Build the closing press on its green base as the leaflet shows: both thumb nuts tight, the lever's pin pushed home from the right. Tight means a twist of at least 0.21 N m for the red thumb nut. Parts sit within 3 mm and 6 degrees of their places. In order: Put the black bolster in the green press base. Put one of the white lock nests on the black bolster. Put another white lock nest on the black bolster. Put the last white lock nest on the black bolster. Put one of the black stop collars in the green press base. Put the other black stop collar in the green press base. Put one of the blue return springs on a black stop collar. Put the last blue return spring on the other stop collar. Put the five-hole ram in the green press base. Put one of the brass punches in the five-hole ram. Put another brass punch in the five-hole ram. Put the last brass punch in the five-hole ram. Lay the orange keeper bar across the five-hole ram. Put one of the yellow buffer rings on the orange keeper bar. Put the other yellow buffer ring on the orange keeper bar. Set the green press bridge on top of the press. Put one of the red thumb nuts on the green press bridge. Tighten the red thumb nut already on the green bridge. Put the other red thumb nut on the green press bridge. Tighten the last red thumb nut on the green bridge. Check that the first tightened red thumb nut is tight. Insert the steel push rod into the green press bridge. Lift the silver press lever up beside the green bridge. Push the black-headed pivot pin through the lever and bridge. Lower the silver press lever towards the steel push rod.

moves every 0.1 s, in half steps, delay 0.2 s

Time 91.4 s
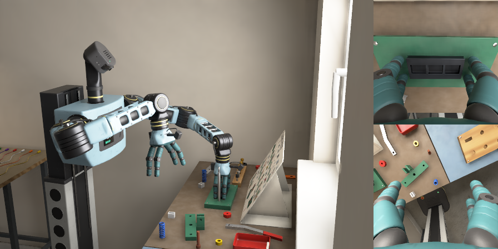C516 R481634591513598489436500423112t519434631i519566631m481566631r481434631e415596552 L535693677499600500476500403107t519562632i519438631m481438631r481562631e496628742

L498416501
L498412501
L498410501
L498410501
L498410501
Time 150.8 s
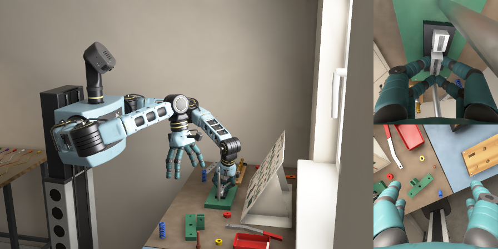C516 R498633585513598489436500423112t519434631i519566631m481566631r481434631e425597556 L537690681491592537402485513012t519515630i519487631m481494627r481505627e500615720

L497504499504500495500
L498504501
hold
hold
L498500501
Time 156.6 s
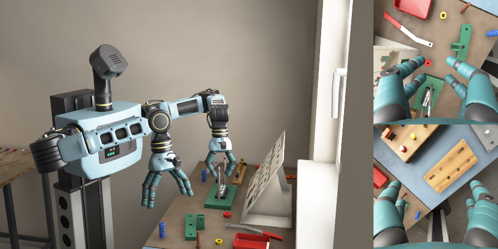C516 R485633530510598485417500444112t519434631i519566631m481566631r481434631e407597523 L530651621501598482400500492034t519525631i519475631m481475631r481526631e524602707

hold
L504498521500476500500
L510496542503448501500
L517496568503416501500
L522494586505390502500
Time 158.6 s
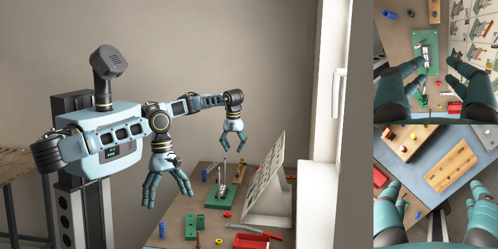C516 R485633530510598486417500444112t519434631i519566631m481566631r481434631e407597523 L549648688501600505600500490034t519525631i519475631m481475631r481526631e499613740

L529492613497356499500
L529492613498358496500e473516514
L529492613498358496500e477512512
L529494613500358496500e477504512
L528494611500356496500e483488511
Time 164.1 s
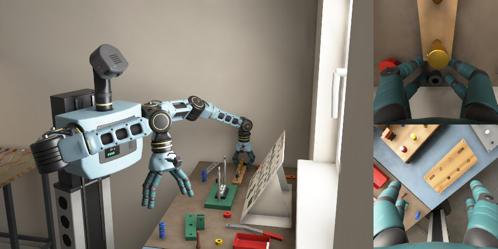C516 R485633530509598485417500444112t519434631i519566631m481566631r481434631e407597523 L570700768501600505403500526031t519523631i519476631m481476631r481523631e505616735

Lt500495500i500504500m500502500r500500501
Li500504500m500500499r500499500
Li500505500
Lt500496498i500506498m500509497r500491497
Lt500491497i500514495m500517495r500484494
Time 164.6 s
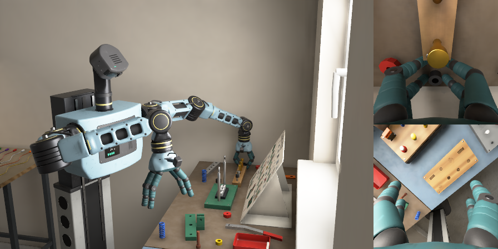C516 R485633530509598485417500444112t519434631i519566631m481566631r481434631e407597523 L570700768501600505403500526019t518517631i519481631m481479631r481519631e505616735

Lt500488495i500518492m500523492r500478491
L496490497i500514494m500520493r500480492
L493470495t500497498i500506497m500517493r500483493
L477450494t500502501i500498501m500513496r500487495
L444438491t500504502i500495502m500510497r500490497e410490565
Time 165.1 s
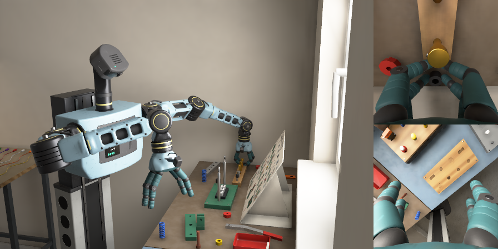C516 R485633531509598485417500444112t519434631i519566631m481566631r481434631e407597523 L570700768501600505403500526000t518507627i519494626m481482631r481517631e505616735

L413442489t500505502i500494502m500508497r500491497
L393470485t500507503i500493503m500503500r500499500
L393504490r500498500
L422524493m500504500
Lm500505500r500496500
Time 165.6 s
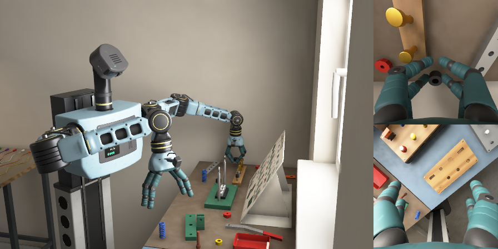C516 R485633530509598486417500444112t519434631i519566631m481566631r481434631e407597523 L557691766502600505403500526010t518514630i519487629m481481631r481518631e487614747

Lm500506499r500495499
hold
Lm500506498r500494498
Lm500507498r500493498
hold
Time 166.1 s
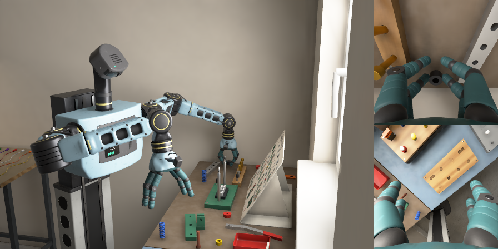C516 R485633530509598485417500444112t519434631i519566631m481566631r481434631e407597523 L550695765501600505403500526015t518516631i519484631m481482632r481519632e478614750

Lm500507498r500492498
Lm500508497
Lr500491497
L493504499m500509497
L484516499
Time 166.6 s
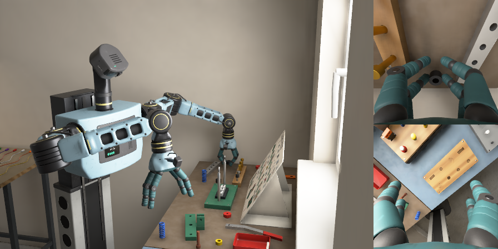C516 R485633530509598485417500444112t519434631i519566631m481566631r481434631e407597523 L550695765501600505403500526015t518516631i519484631m481482632r481519632e478614750

L482524500m500509497r500490496
L487526500
L493520499m500510497
Lr500489496
L497504499
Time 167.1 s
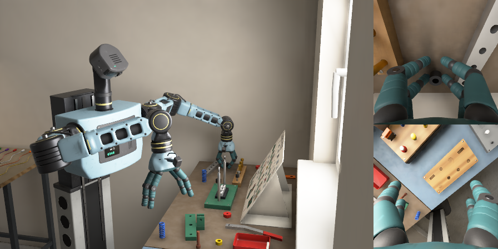C516 R485633530509598485417500444112t519434631i519566631m481566631r481434631e407597523 L548699765501600505403500526015t518516631i519484631m481482632r481518631e477614750

Lm500511496
Lr500488496
Lm500512496
Lt500508500i500492500m500504497r500495497
Lt500509500i500491500m500501497r500498497
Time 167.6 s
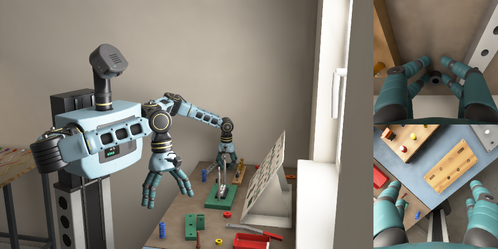C516 R485633530509598485417500444112t519434631i519566631m481566631r481434631e407597523 L548700765501600505403500526015t518516631i519484631m481482632r481518631e478614750

Lt500508500m500500497r500499497
Lm500500498r500500498
Lm500499499r500501499
Lm500498500r500502500
Lm500498500r500503500
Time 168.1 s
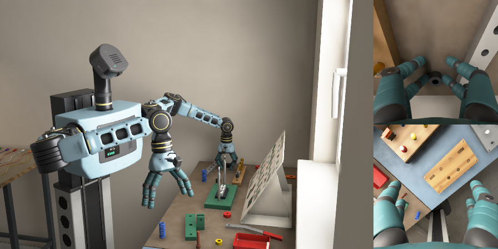C516 R485633530509598485417500444112t519434631i519566631m481566631r481434631e407597523 L548700765501600505403500526033t518525631i519475631m481480629r481519629e478614750

Lm500496501r500504501
Lm500496502r500504502
hold
Lr500502501
hold
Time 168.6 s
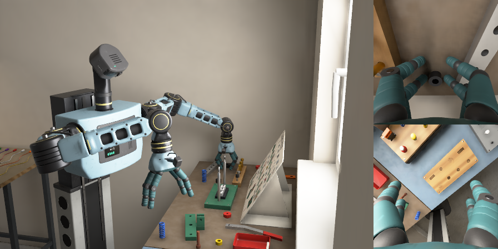C516 R485633530509598485417500444112t519434631i519566631m481566631r481434631e407597523 L548700765501600505403500526033t518525631i519475631m481476631r481524631e478614750

Lt500501500i500499500m500499500r500501500
L497486499
L497468499
L495454491494498501500
L492452475486496503500
L482460444466490508500e486510503
L470472407441484512500
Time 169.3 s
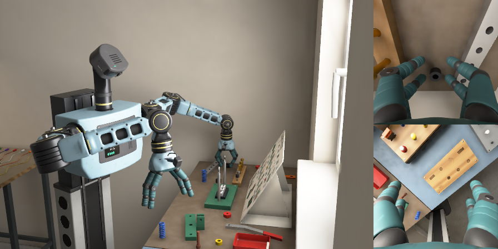C516 R485633530509598485417500444112t519434631i519566631m481566631r481434631e407597523 L548695764501600503403500525035t518526631i519474631m481474631r481525631e477613750

L463480375418480515500
L457484356404476516500e480542501
L456486349399476514500e475554499
L455486352400476511500e465560498
L461488372413480507500e464558496
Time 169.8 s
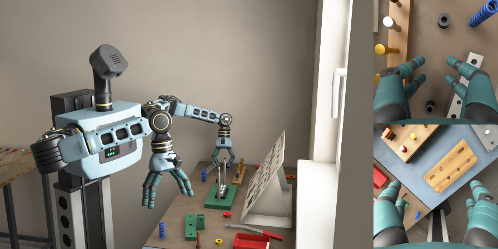C516 R485633530509598485417500444112t519434631i519566631m481566631r481434631e407597523 L542690742495591459401501513035t518526631i519474631m481474631r481525631e473617751

L468490399430484505500e468550494
L479494432454490502500
L488496463473494500500
hold
hold
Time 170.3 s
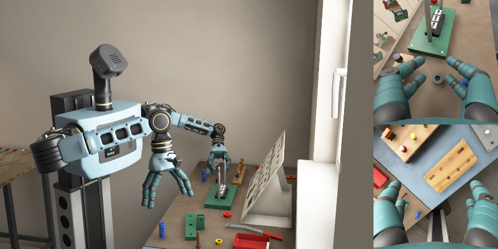C516 R485633530509598485417500444112t519434631i519566631m481566631r481434631e407597523 L535688720499561420400500501035t518526631i519474631m481474631r481525631e466626750

L496498497
hold
L497500499500504500500
L496506500500516500500
L493514499500526500500
L496526500499526498500
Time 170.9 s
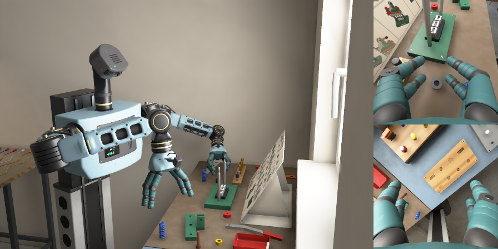C516 R485633530509598485417500444112t519434631i519566631m481566631r481434631e407597523 L535688719500558418400500500035t518526631i519474631m481474631r481525631e465628750

L496536500500520500500
L496538500
L496534500e519514493
L497522499
hold
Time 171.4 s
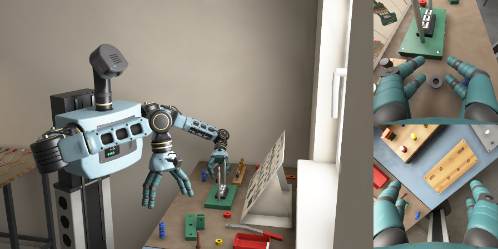C516 R485633530509598485417500444112t519434631i519566631m481566631r481434631e407597523 L534693719488557419401500514035t518526631i519474631m481474631r481525631e473628749

hold
L498500501
hold
Lt500499500i500501500m500501500r500499500
Lt500495500i500510500m500505500r500495500
hold
Lt500495500i500504500m500505500
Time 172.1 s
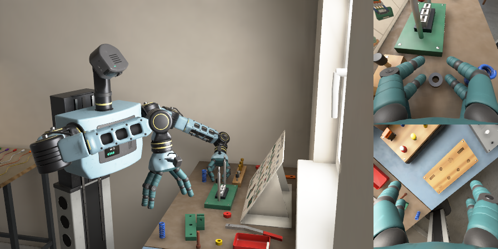C516 R485633530509598485417500444112t519434631i519566631m481566631r481434631e407597523 L534696719488557419401500515034t518525631i519475631m481474631r481525631e474630748

Lt500495500i500504500m500505500r500495500
Lt500495500m500505500
Lt500499500i500501500m500501500r500499500
Lt500497499i500506498m500507498r500494498
Lt500493497i500513495m500514495r500486495
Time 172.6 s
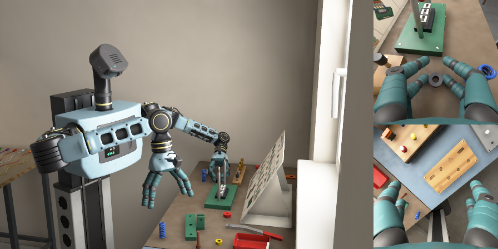C516 R485633530509598485417500444112t519434631i519566631m481566631r481434631e407597523 L534696719488558419401500515018t518517631i519483631m481481631r481519631e474630748

L497482499500502500500t500490496i500517493m500518493r500482493
L498454496i500513494m500517493
L502418483499510498500t500497499i500506498m500516494r500484494e488476508
L508386467499520498500t500507503i500488505m500502500r500498500e505460509
L513366451500530500500m500502501r500498501e523438506
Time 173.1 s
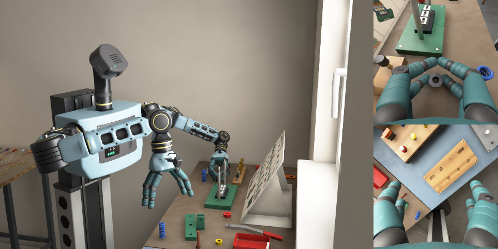C516 R485633530509598485417500444112t519434631i519566631m481566631r481434631e407597523 L534694719487558419401500516000t518510628i519496626m481482631r481518631e474629748

L518356434500536500500r500497501e546424501
L520358425498538501500t500502501i500494502m500504500e555426494
Re500500500 L518364421498540501500r500495499e561440487
L515384429496534502500m500505499r500494499e557456484
Re500500500 L510410445496528502500m500506498r500494498e548468484
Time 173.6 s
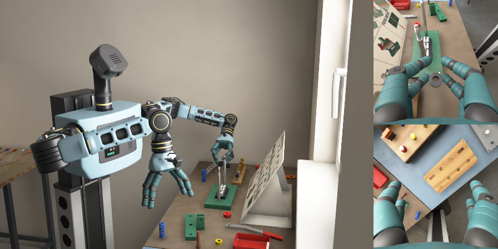C516 R485633530509598485417500444112t519434631i519566631m481566631r481434631e407597523 L538666708471559424407500536015t518516631i519485631m481481632r481519632e480615749

L506440463498518501500r500494498e536480486
L501468479498510501500m500507498r500493498e520488492
Lm500507498
L498494496r500493497
Lm500508497r500492497
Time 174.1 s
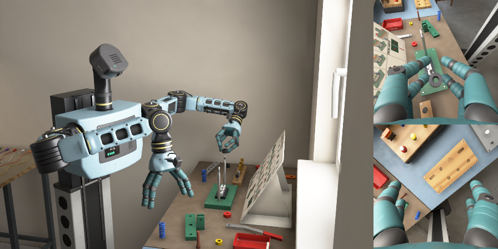C516 R485633530509598485417500444112t519434631i519566631m481566631r481434631e407597523 L540652700460558429413500549015t518516631i519484631m481481632r481518632e486610747

hold
Lm500509497r500492497
Lm500509497r500491497
L495498491
L493500477501500497500m500510496
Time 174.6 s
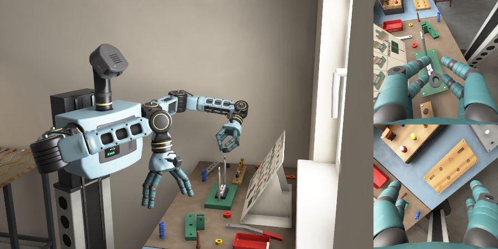C516 R485633530509598485417500444112t519434631i519566631m481566631r481434631e407597523 L540651699459557429413500550015t518516631i519484631m481482632r481518632e486610747

L491500464503500496500r500490496
L489502461m500510496
L490500467503500496500m500511496r500489496
L493500477
L495500487r500489496
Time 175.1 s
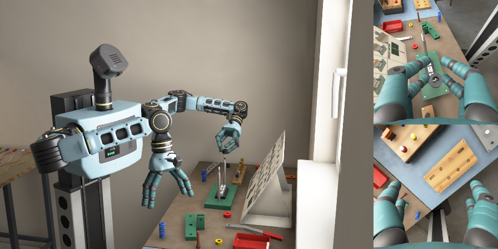C516 R485633530509598485417500444112t519434631i519566631m481566631r481434631e407597523 L539652695460559430413500550015t518516631i519484631m481482631r481518631e486610747

L496504493r500488496
L496514497m500512496
L497526499
L497534499r500487496
L497536499m500513496
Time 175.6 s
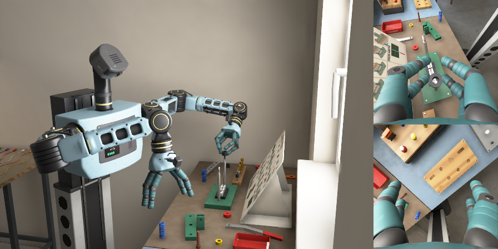C516 R485633530509598485417500444112t519434631i519566631m481566631r481434631e407597523 L538653692460560430413501550015t518516631i519484631m481482631r481518631e486610747

L496530500
Lr500486495
L496508502502500499500m500514496
hold
L497500499r500485495
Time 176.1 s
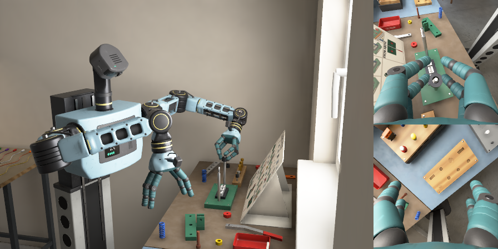C516 R485633530509598485417500444112t519434631i519566631m481566631r481434631e407597523 L538660692460559430413501550015t518516631i519484631m481482631r481518631e487610747

Lm500515495
hold
Lr500485495
hold
L498498501498500501500m500516494r500484494
L498502501
L498506501
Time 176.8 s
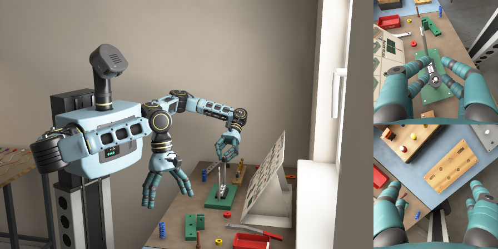C516 R485633530509598485417500444112t519434631i519566631m481566631r481434631e407597523 L538660692460560430413501550015t518516631i519484631m481482632r481518632e487610747

L498508501r500483494
L498508501m500517493
L497506499
Lr500483493
Lm500517493r500482493
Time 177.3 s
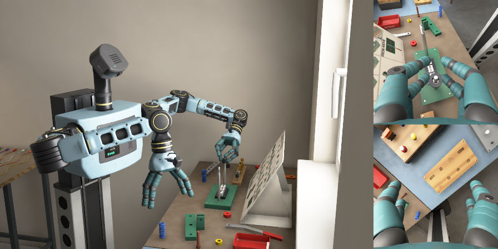C516 R485633530509598485417500444112t519434631i519566631m481566631r481434631e407597523 L538661692460559430413500550015t518516631i519484631m481482632r481517632e487610746

hold
Lm500518493
hold
L497500499m500518492r500481492
L498520501
L498544501
L498566501498500501500m500518492r500480492
L498578501m500519492
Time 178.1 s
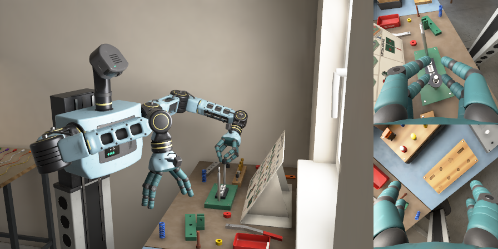C516 R485633530509598485417500444112t519434631i519566631m481566631r481434631e407597523 L538663692460559430413501550015t518516631i519484631m481483631r481518632e488610746

L496584500
L498586501500498500500
L497586499r500479491
L498580501500500500500
L496566502m500519492
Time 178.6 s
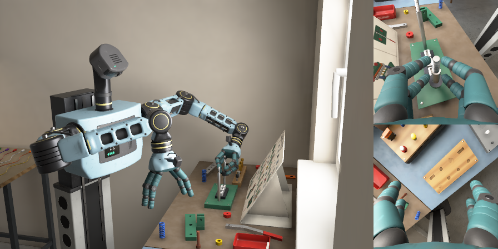C516 R485633530509598485417500444112t519434631i519566631m481566631r481434631e407597523 L538678692459558429413500550016t518516631i519484631m481483631r481518632e493611743

L496548502m500520492
L496528500
Lr500478490
L497504499
hold
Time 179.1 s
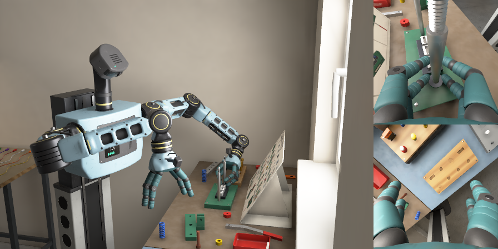C516 R485633530509598485417500444112t519434631i519566631m481566631r481434631e407597523 L538691692459557429413500550016t518516631i519484631m481483631r481517632e499614740

Lm500521491
Lr500478490
Lt500509500i500490500m500511494r500488493
Lm500510494r500489493
Lt500508500m500508494r500491493
L498498501m500507495r500492495
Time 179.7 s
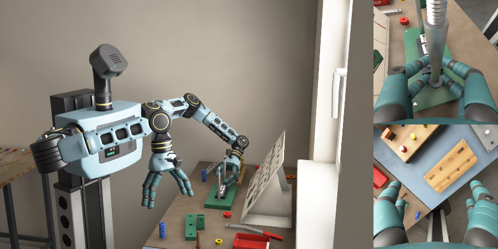C516 R485633530509598485417500444112t519434631i519566631m481566631r481434631e407597523 L538691692459558429413500550023t518520631i519481631m481482631r481517631e500614739

Lm500506496r500493496
Lm500505497r500494497
L503490510m500503498r500495498
L513472525m500502499r500497499
L521454541m500501500r500498500
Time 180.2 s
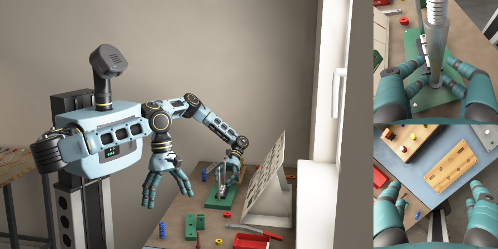C516 R485633530509598485417500444112t519434631i519566631m481566631r481434631e407597523 L538692692459557429413500550035t518525631i519474631m481481628r481518628e500614739

L528440551m500501501r500499500
L520440561500510500500m500496502r500504502
L503452575500532500500m500493502r500507502
L478470588502556499500m500493502r500508502
L454488598502578499500
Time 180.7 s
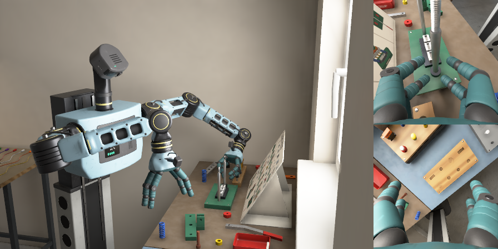C516 R485633531509598485417500444112t519434631i519566631m481566631r481434631e407597523 L542683700459558429414500551035t518525631i519474631m481481629r481518629e499613740

L440500605502594499500
L432506607502602499500
L430508608502606499500
L434510608502608499500
L447510606504608498500
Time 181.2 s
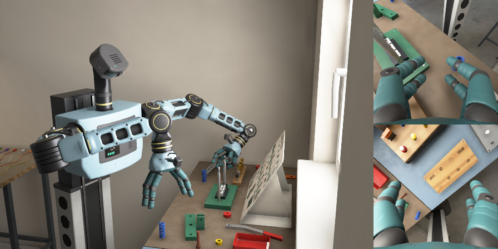C516 R485633530509598485417500444112t519434631i519566631m481566631r481434631e407597523 L534681720431559458449501586035t518525631i519474631m481475631r481525631e503614737

Re504500500 L466510601503608496500e479498515
L488510594501608497500e479500515
L511510587501608497500
L531510581501608497500
L551510577501608497500
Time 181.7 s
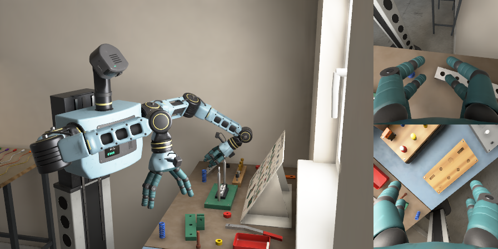C516 R485633530509598485417500444112t519434631i519566631m481566631r481434631e407597523 L524684744424561521527501596035t518525631i519474631m481474631r481525631e499613740

L565510574499608498500
L573510572499608498500
L576510569498606496500
L574508565498602496500
L566506558497590499500e460486523
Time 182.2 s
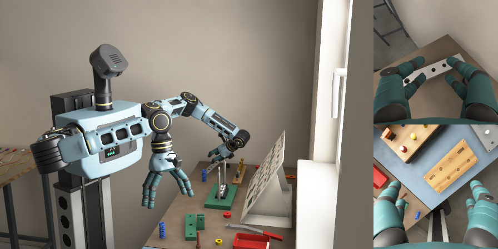C516 R485633530509598485417500444112t519434631i519566631m481566631r481434631e407597523 L535686760453563562580501560035t518525631i519474631m481474631r481525631e497612742

L551504546499572498500e463490519
L536502531499550498500
L519502515499530498500
L508500507
hold
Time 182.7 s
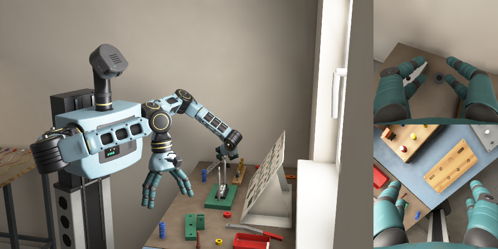C516 R485633530509598485417500444112t519434631i519566631m481566631r481434631e407597523 L548688771494564577600501508035t518525631i519474631m481474631r481525631e490610745

hold
hold
hold
L497518504
L497538506
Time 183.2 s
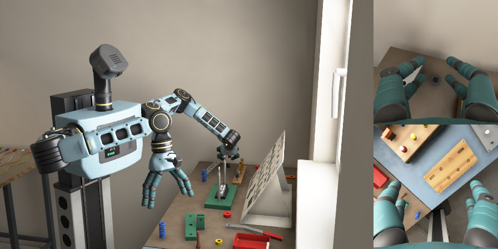C516 R485633530509598485417500444112t519434631i519566631m481566631r481434631e407597523 L550688772499564577600500501035t518525631i519474631m481474631r481525631e489609746

L497546506
L497544504
L496528502
hold
hold
